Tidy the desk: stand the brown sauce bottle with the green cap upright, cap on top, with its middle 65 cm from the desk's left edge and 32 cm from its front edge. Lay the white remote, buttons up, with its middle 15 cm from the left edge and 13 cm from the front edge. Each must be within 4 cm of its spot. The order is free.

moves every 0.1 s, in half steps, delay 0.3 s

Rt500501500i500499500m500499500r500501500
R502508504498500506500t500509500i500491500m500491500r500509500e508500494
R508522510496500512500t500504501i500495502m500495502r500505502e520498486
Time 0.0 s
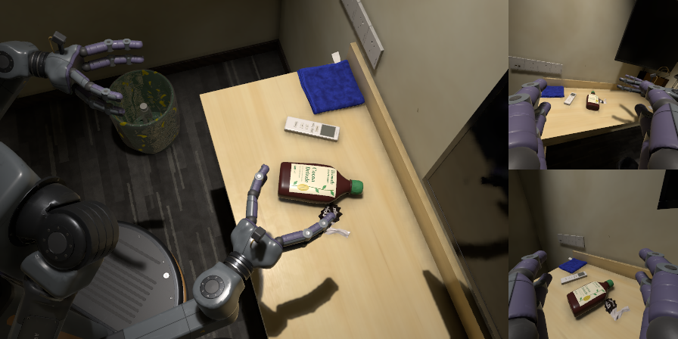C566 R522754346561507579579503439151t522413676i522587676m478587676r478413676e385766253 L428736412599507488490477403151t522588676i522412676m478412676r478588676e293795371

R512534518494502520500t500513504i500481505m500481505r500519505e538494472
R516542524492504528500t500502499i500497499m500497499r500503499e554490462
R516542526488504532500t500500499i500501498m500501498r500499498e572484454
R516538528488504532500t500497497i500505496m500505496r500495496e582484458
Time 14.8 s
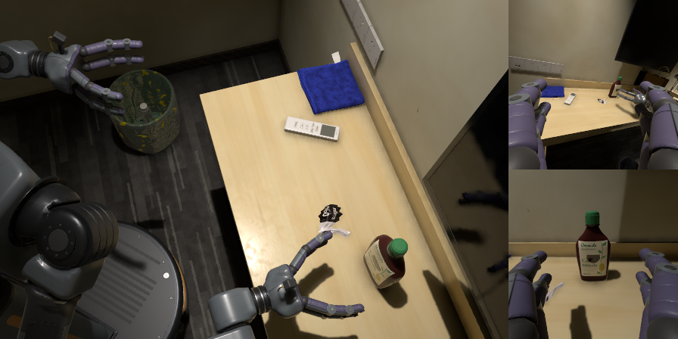C566 R549785312593514533534500406151t522413676i522587676m478588676r478412676e393759244 L428737412599507488490477403151t522588676i522412676m478412676r478588676e260759411

L504502500t500495500i500505500m500505500r500495500e500480516
L522510504500502500500t500488500i500512500m500512500r500488500e522504522
L544522508500506502500t500488500i500512500m500512500r500488500e548532530
L564534510500508504500t500491500i500511500m500511500r500489500
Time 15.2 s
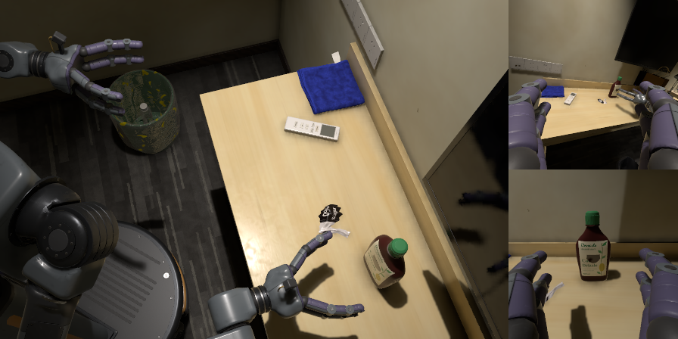C566 R549785312593514533534500406151t522413676i522587676m478588676r478412676e393760244 L428737412599507488490477403151t522588676i522412676m478412676r478588676e258751415

L578542512502508504500t500494500i500511500m500511500r500489500
L586546512502510504500t500495500i500511500m500511500r500489500
L588546512502510506500t500495500i500511500m500511500r500489500
L588546514502510506500t500493500i500511500m500511500r500489500
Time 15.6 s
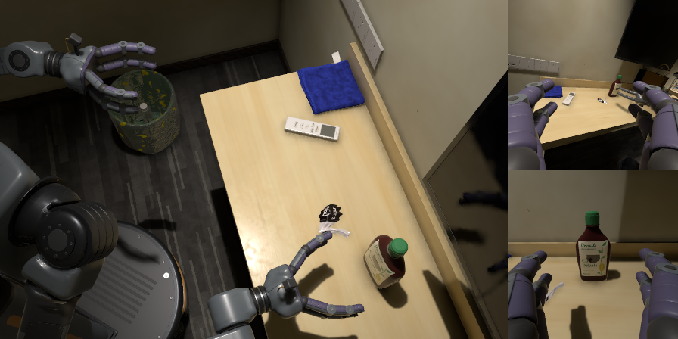C566 R549785312593514533533500406151t522413676i522587676m478588676r478412676e393759244 L437741413598508485487477404130t522575676i522426676m478426676r478574676e268757421

L588546516502510506500t500492500i500511500m500511500r500489500
L588546514504508506500t500492500i500511500m500511500r500489500
L588544514504508508500t500491500i500512500m500512500r500488500
L588544516504508508500t500491500i500512500m500512500r500488500
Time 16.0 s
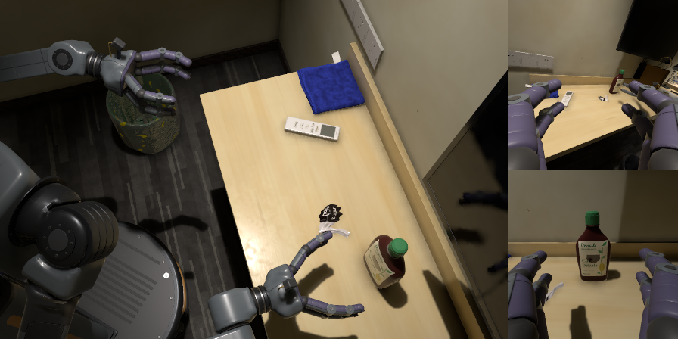C566 R549785312593514533533500406151t522413676i522587676m478588676r478412676e393759244 L457752416597511477480478405109t522568676i522439676m478439676r478561676e290769426

L590546517506506508500t500491500i500505500m500505500r500495500
L590546515508504508500t500491500i500505500m500505500r500495500
L588546515508504508500t500490500i500503500m500503500r500497500
L586546514508504508500t500498499i500505499m500505499r500495499
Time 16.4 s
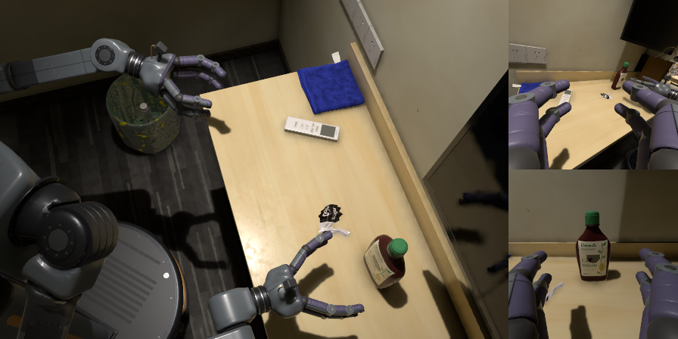C566 R549785312593514533533500406151t522413676i522587676m478588676r478412676e393759244 L477762418594517470474479406084t522556676i522453676m478453676r478547676e312775428

L586546514508502508500t500490498i500519496m500519496r500481496
L588548514510500510500t500498500i500503500m500503500r500497500
L588550514510500512500t500487499i500513498m500513498r500487498
L586548514512498512500t500500501i500491502m500491502r500509502
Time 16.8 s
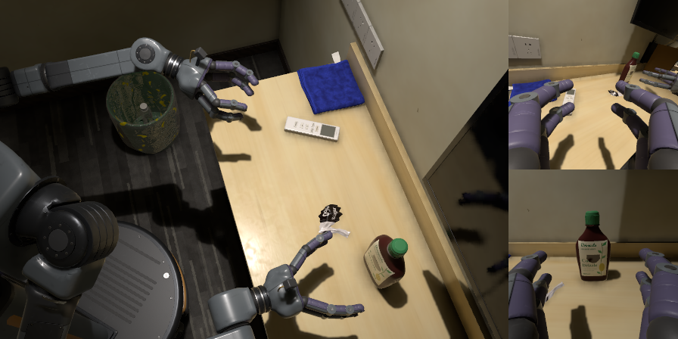C566 R549785312593514533533500406151t522413676i522587676m478588676r478412676e393759244 L497772421591524467470483406069t522546676i522458676m478458676r478542676e333774428

L584550512514496512500
L584550510514496512500
L580550508514494514500
L570546506514492512500
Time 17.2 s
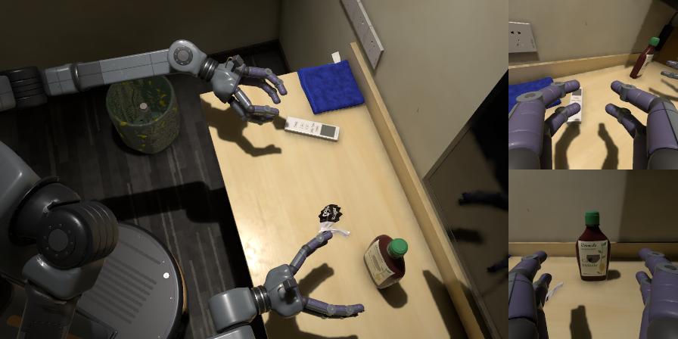C566 R549785312593514533533500406151t522413676i522587676m478588676r478412676e393759244 L516784423589533468470488405049t522537675i522468675m478468675r478532674e353769426

L560540506512492510500
L546534504510492510500
L534524504508492508500
L518514504
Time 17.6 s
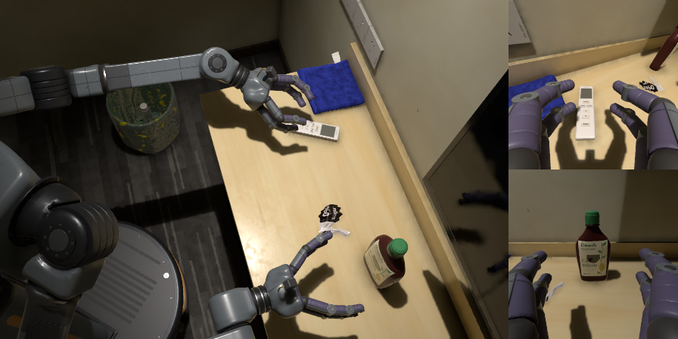C566 R549786312593514533533500406151t522413676i522587676m478588676r478412676e393759244 L534795425586544474473496404063t522541676i522459676m478459676r478541676e373760420

hold
hold
hold
hold
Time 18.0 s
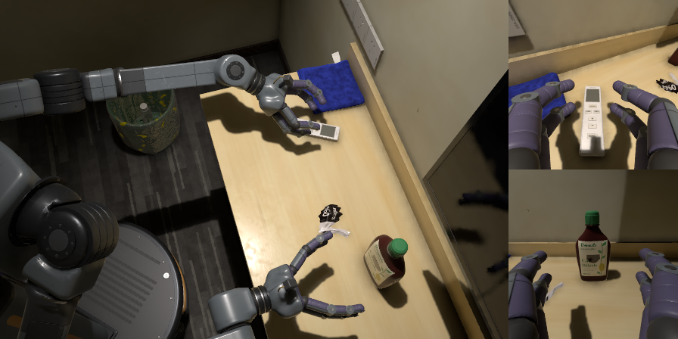C566 R549786312593514533533500406151t522413676i522587676m478588676r478412676e393759244 L542800425584550480477500403063t522541676i522459676m478459676r478541676e384754413

hold
hold
Le498490512
L500498500
Le498488512
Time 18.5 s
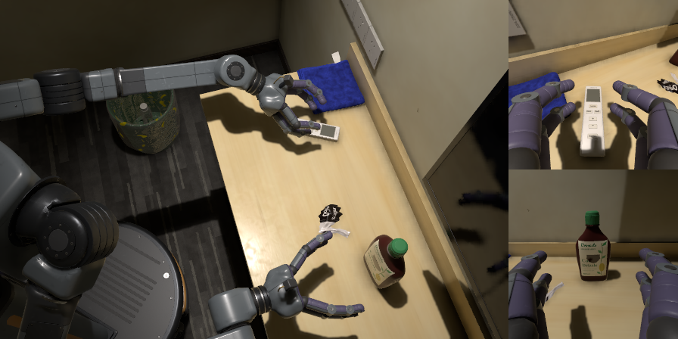C566 R549786312593514533533500406151t522413676i522587676m478588676r478412676e393759244 L542800426584550480477500403063t522541676i522459676m478459676r478541676e384754414

hold
L498512500
L498530500
L498540502
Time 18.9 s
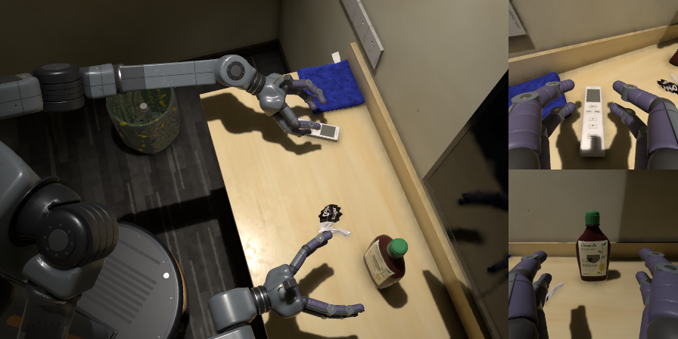C566 R549785312593514533534500406151t522413676i522587676m478588676r478412676e393759244 L542800426584550480477500403063t522541676i522459676m478459676r478541676e383752416

L500542500e512504480
L500532500e510500488
L500512502e504498498
Le500496504
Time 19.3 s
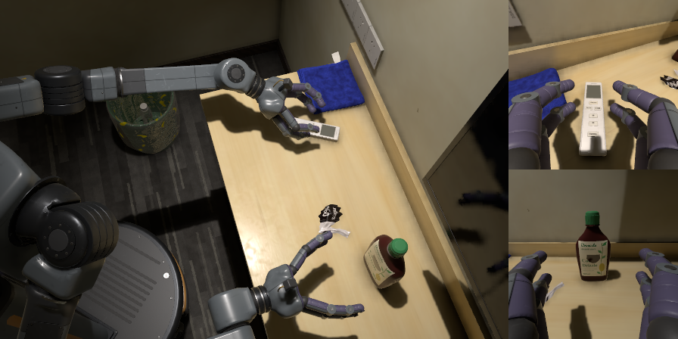C566 R549785312593514533534500406151t522413676i522587676m478588676r478412676e393759244 L541806426584550480477500403063t522541676i522459676m478459676r478541676e384753413

Lt500497500i500502500m500502500r500498500
L500508500t500495499i500506499m500506499r500494499
L500518500t500498500i500503500m500503500r500497500
L500514498t500491500i500509500m500509500r500491500
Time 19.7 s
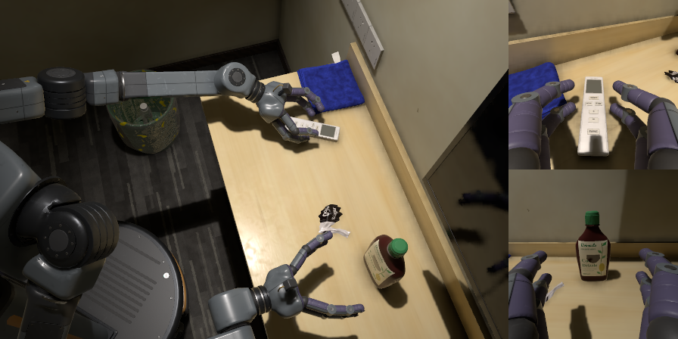C566 R549785312593514533533500406151t522413676i522587676m478588676r478412676e393760244 L541810426584550480477500403063t522541676i522459676m478459676r478541676e386753412

Lt500489500i500511500m500511500r500489500
Lt500489500i500511500m500511500r500489500
Lt500493498i500512497m500512497r500488497
Lt500487495i500521492m500524492r500476492
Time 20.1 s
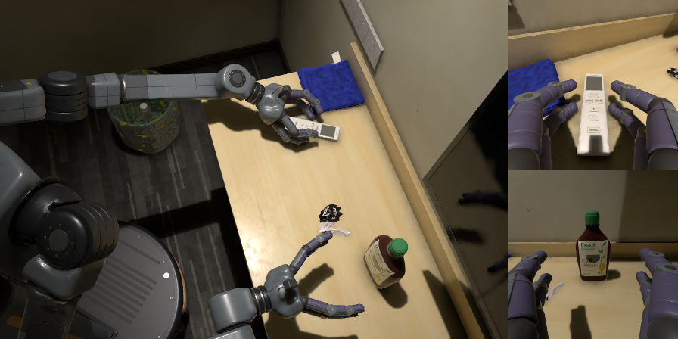C566 R549786312593514533533500406151t522413676i522587676m478588676r478412676e393760244 L541812426584550480477500403054t522537676i522464676m478464676r478536676e387753410

Lt500481492i500529487m500534486r500466486
Lt500486494i500521491m500532487r500468487
Lt500496499i500506499m500528490r500472490
L500482500t500514507i500478510m500504501r500496501
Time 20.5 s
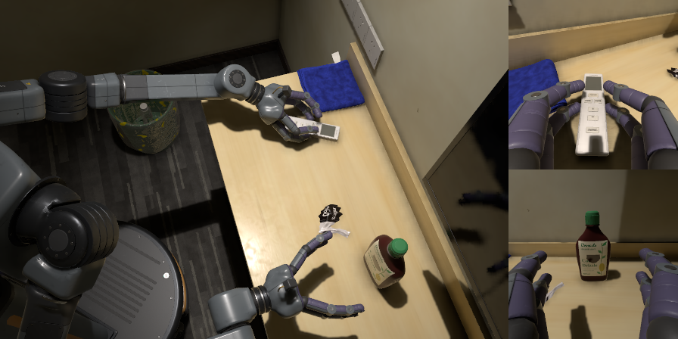C566 R549785312593514533533500406151t522413676i522587676m478588676r478412676e393759244 L541812426584550480477500403024t522523674i522480673m478470676r478530676e387753410

L500464500m500505501r500495501
L498454502m500506500r500494500
L498456500m500508499r500492499
L498472500m500509498r500491498
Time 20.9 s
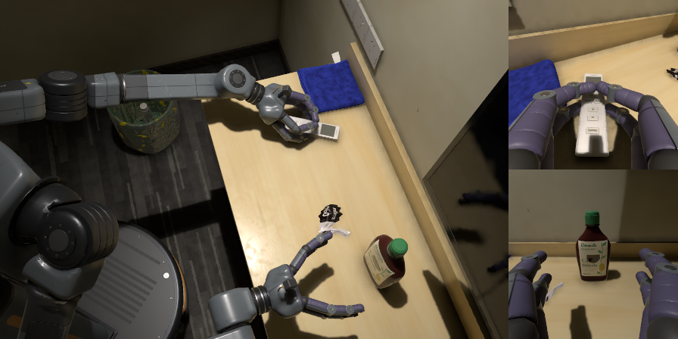C566 R549786312593514533534500406151t522413676i522587676m478588676r478412676e393759244 L542811426584550480477500403003t522515671i522493669m478470676r478530676e386753411

L500488500m500510498r500490498
Lm500511497r500489497
Lm500512497r500488497
Lm500513497r500487497
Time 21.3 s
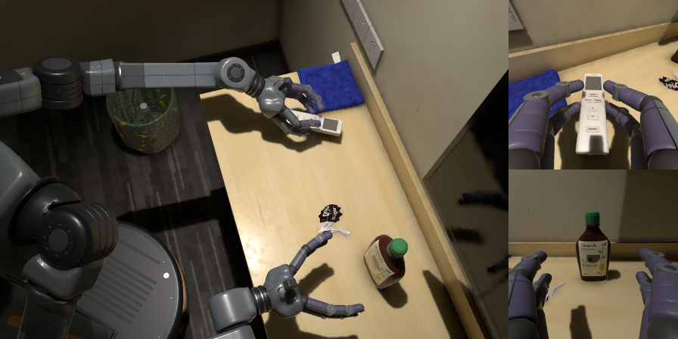C566 R549785312593514533534500406151t522413676i522587676m478588676r478412676e393759244 L541803426584550480477500403031t522525676i522475676m478470677r478531677e383750417

L496500500m500513496r500487496
L480500506500504500500m500514496r500486496
L460498512498508500500m500515496r500485496
L436496516498508500500m500516495r500484495
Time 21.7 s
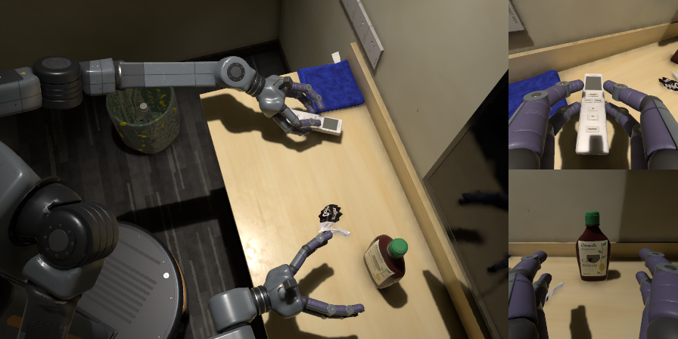C566 R549785312593514533534500406151t522413676i522587676m478588676r478412676e393759244 L541802426584550480477500403031t522525676i522475676m478470677r478530677e383750417

L420494512498508500500r500483495e416506570
L408496511500508500500m500517495
L404498505500506500500m500518494r500482494
L406502503m500519494r500481494
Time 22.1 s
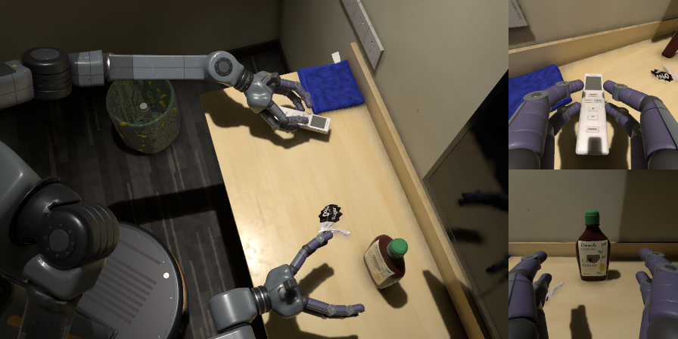C566 R549786312593514533534500406151t522413676i522587676m478588676r478412676e393759244 L531802428583550476473499404031t522525676i522475676m478470677r478530677e374752425

L410506501
L426516500500502500500m500520493r500480493
L448526498m500521493r500479493
L472534496r500478493
